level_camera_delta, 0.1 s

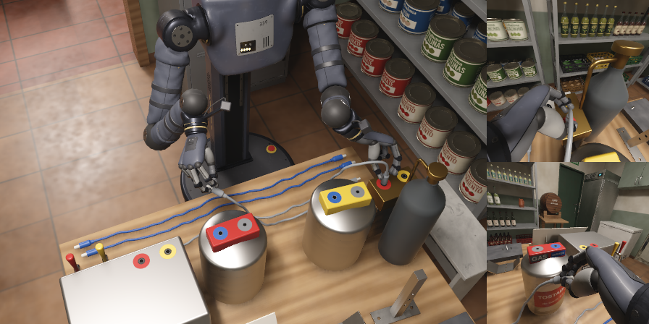R -69 1112 765, 41 80 -45, -38 -29 -88, 0, tips 18 41 122, 25 48 121, 5 59 126, -10 43 55, -22 42 50. L 392 1115 811, 25 79 -56, -91 0 -40, 23, tips 16 -28 125, 24 -66 126, 7 -66 125, -10 -40 66, -21 -39 60. Base. Camera 2165, 1 80 60, 100 -1 0

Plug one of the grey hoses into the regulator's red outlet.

R500500500500500500500t502532483i496492497m500479489r500500500l500500500 L498502500500500500488t499494500i500506500m500506500r500500500l500500500 B500500500
